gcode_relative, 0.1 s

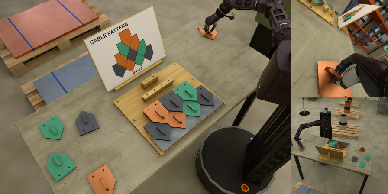R 425 -507 21, 0 1 -100, 81 58 1, 9, tips 12 26 104, 20 48 105, 5 48 105, -9 34 55, -18 33 50. Base. Camera 337 814 1055, 23 -54 -81, -93 -36 -2

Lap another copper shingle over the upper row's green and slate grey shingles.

G91 G1 X0.0 Y-0.3 Z3.0 A0.0 B0.0 C0.0 S0.0
M100 (thumb) 0.1 0.9 -0.2
M100 (index) -0.1 -2.4 -0.5
M100 (middle) -0.9 -1.0 -0.5
